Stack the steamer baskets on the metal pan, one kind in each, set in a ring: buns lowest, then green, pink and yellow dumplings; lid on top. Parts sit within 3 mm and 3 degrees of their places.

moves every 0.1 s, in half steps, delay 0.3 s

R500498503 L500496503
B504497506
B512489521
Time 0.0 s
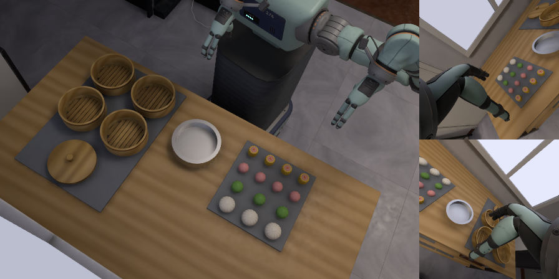C564 R517703424500600500439500421081t513490603i518589604m503590605e471658487 L599694369500600500561500579081t513510603i518411604m503410605e665699404

B522480537
B528476546
B526477544
B519483532
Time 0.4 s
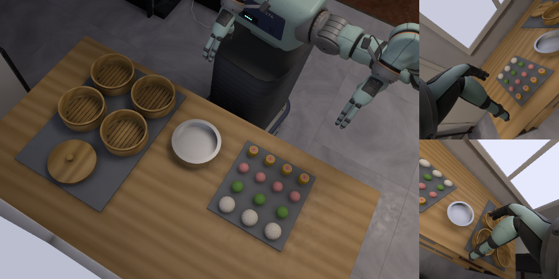C564 R518703421499600500442500419081t513490603i518589604m503590605e468658483 L602694370500600500558500581081t513510603i518411604m503410605e665699406

R512492507
hold
hold
hold
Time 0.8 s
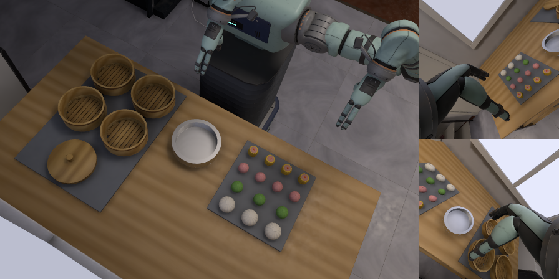C564 R512704412501600501451501413081t513490603i518589604m503590605e458658467 L600694370501600500549499587081t513510603i518411604m503410605e663699415

hold
hold
hold
hold
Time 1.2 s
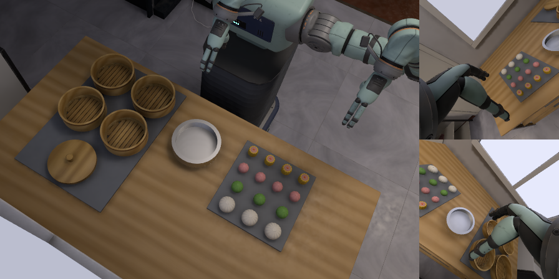C564 R515703413500600500451500413081t513490603i518589604m503590605e458658467 L604694371500600500549500587081t513510603i518411604m503410605e663699415

hold
hold
R496500502 L496500502
R496514499e502506501 L496512499e495516493
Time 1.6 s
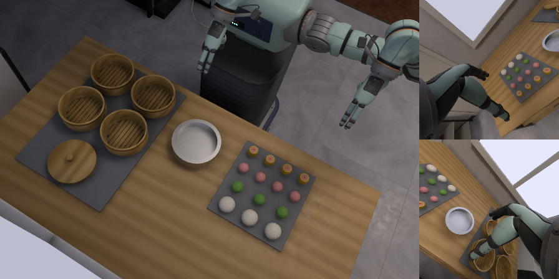C564 R514703412500600500451500413081t513490603i518589604m503590605e458658467 L603694370500600500549500587081t513510603i518411604m503410605e663699415

R496532499501500498500e503516503 L496530499501500498500e493538487
R498542499e502528501 L498540499e491552482
R499536502e503532500 L500536500e489554481
R501522506e503524503 L501522506e493544487
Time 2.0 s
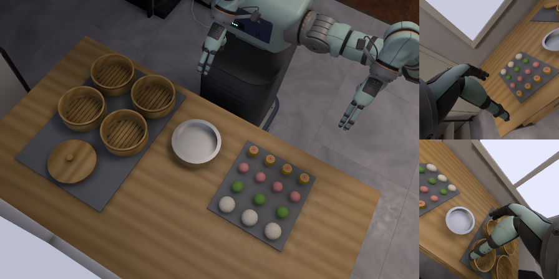C564 R513706412500600501451501413081t513490603i518589604m503590605e458658467 L602697370500600500549499587081t513510603i518411604m503410605e663700414

R502502510499500502500e505506507 L503502513499500502500
Re505494504
R502494510
hold
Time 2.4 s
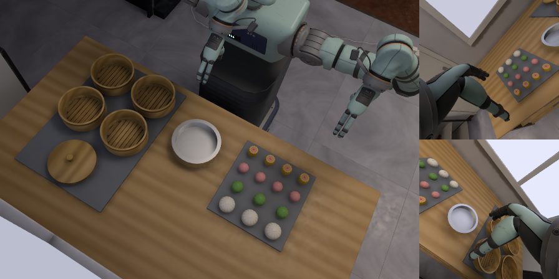C564 R513713411501600501451501413081t513490603i518589604m503590605e458664467 L602704369500600501549499587081t513510603i518411604m503410605e661712411

hold
hold
L500498500
L501498498500500503500
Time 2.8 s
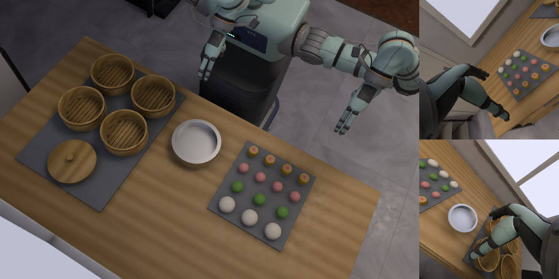C564 R514712413500600501451500413081t513490603i518589604m503590605e459663468 L603704371500600500549500587081t513510603i518411604m503410605e661712411

L499502492502500504500
L497508482505500507500e496512489
L496514473507500508500e494518485
L495518465507500511500e493520484
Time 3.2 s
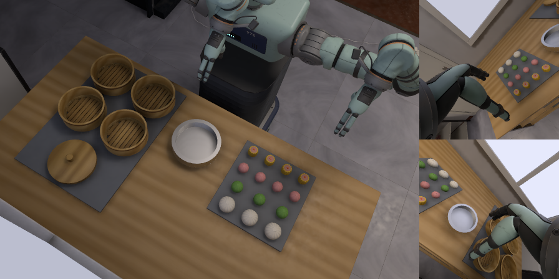C564 R514712413500600501451501413081t513490603i518589604m503590605e459663468 L603704369499600501549500587081t513510603i518411604m503410605e662712411

L490522458508502512500e491522480
L487526453507502513500e489522478
L483530448507502513500e486522476
L477536443507502513500e478528464
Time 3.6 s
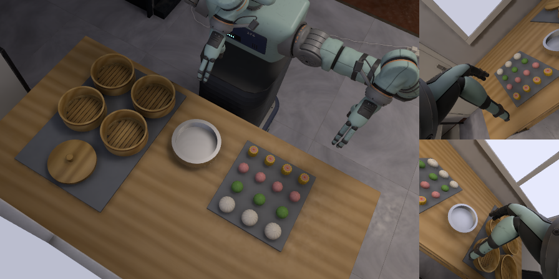C564 R514713412500600501451501413081t513490603i518589604m503590605e459664468 L601708362492599507549498587081t513510603i518411604m503410605e660715409

L469540436507504513500e475526461
Re501502496 L460544435507504511500e470520460
L456548434504504508500e464522458
L449546436501506506500
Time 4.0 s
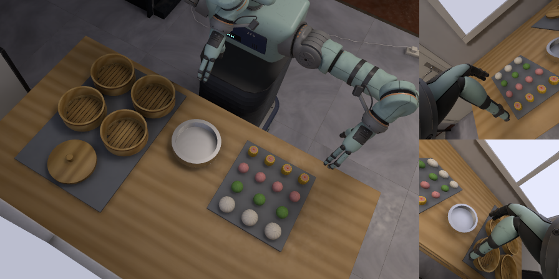C564 R514712412500600501451500413081t513490603i518589604m503590605e459664468 L597716350482597514551497586081t513510603i518411604m503410605e657720403

L445544438499506502500e459512459
L441542439496506499500e454504458
L441538442493506497500e451496458
L445532448489506494500e455496466
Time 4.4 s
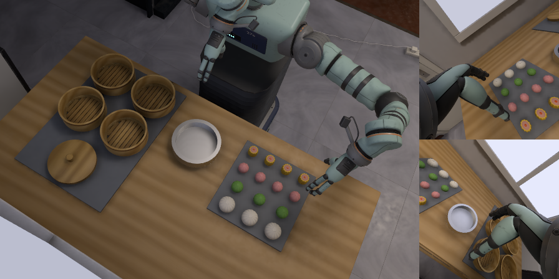C564 R514713412500600501451501413081t513490603i518589604m503590605e459663468 L587727335479596519555495583081t513510603i518411604m503410605e650723394

L451526453486506491500e457490470
L457518458486506489500e459484474
L463514463484504487500e460480476
L471508466484504487500e465480480
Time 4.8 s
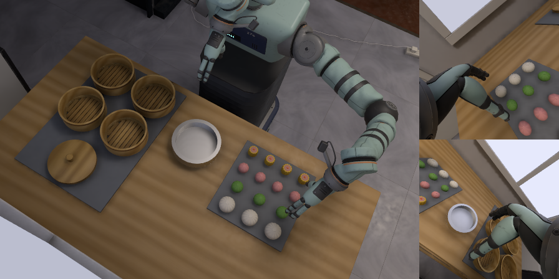C564 R514713412500600501451501413081t513490603i518589604m503590605e459663468 L575735322484597516559496580081t513510603i518411604m503410605e640722386

L478502470486504489500e470480486
L483498476488502490500e475482490
L490494484488502493500e482482493
L495498491492502494500e483496492
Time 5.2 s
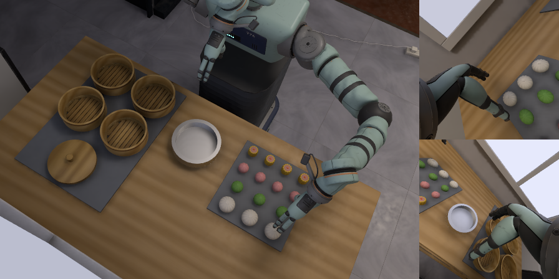C564 R514713412500600501451501413081t513490603i518589604m503590605e459664468 L568739312494600507562498578081t513510603i518411604m503410605e632717381

L497496495495500496500e488496496
Le494500498
hold
hold
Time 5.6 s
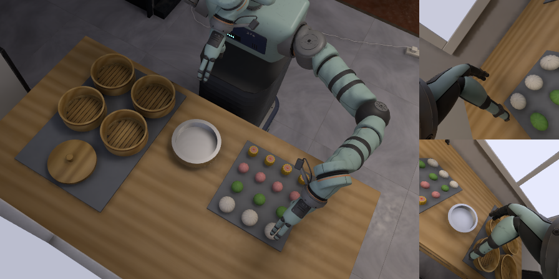C564 R514713413500600501451501413081t513490603i518589604m503590605e459663468 L566739308500600501563499577081t513510603i518411604m503410605e628714379

L499494502
R495500503t500502501i500498501m500497500 L499498502t500498501i500502501m500503500
R478508505498502499500t500508501i500492501m500492500 L499512504498498499500t500492501i500508501m500508500
R457518506498506499500t500511501i500489501m500488500 L499532504498494499500t500489501i500511501m500512500
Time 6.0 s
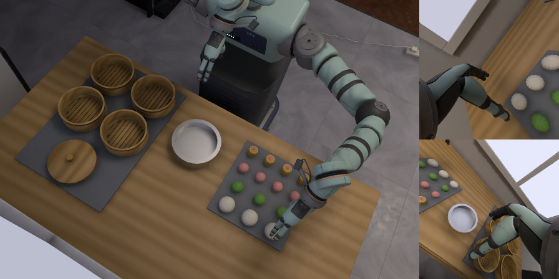C564 R514713412500600501451501413081t513490603i518589604m503590605e459663468 L566739308500600500563500578081t513510603i518411604m503410605e628714379

R432534504500516500500t500512500i500488500m500488500 L497556503500488500500t500493500i500505500m500505500
R417548505500526500500t500511500i500489500m500488500 L497574503500482500500t500495500i500504500m500505500
R410554507500532500500t500512500i500489500m500488500 L499576504500482500500t500495500i500503500
R411554508500536503500t500514500i500488500m500488500 L499566504500484500500t500482500i500513500m500508499
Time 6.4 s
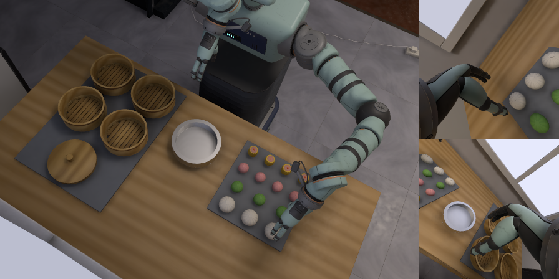C564 R507716413501600500448500415068t513499605i518579606m503580605e455665470 L566745308500600500560500580069t513502605i518421606m504420605e629715380

R414556508500538503500t500512500i500489500m500489500 L499546504500490500500t500495500i500502500m500501500
R413556506500538500500t500510499i500494499m500497499 L500528503t500504500i500498500
R410556507500538500500t500499500i500498500m500499500 L500514503497498500500
R410558507499538502500t500499500i500499500m500499500
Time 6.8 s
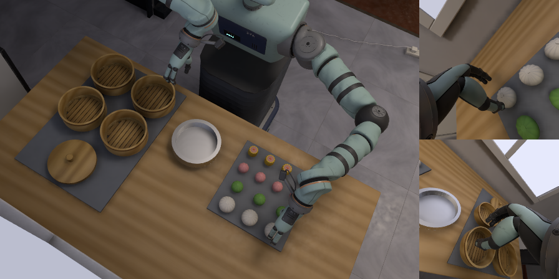C564 R488729414500600500429500430039t513513605i518565606m503565605e446671474 L566761308500600500550500587051t513491605i518428606m504425605e631720380

R413558506499538502500t501515497i500489498m500493499 L500496503500500500500
R415558506500536503500t500501500i500499500m500498500
R420556507500530503500t501509498i500494499m500497499
R428550506499522502500t500494501i500505501m500501501
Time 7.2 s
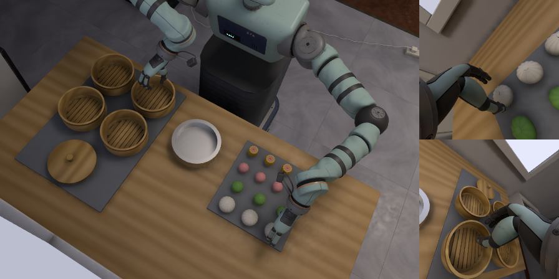C564 R468742414501600500412501453031t513517604i518560605m503562605e438678476 L566764308500600499549501587061t513498605i518424606m504423605e631721380

R448538504499512502500
R466526504499506502500
R485512503
R496502502
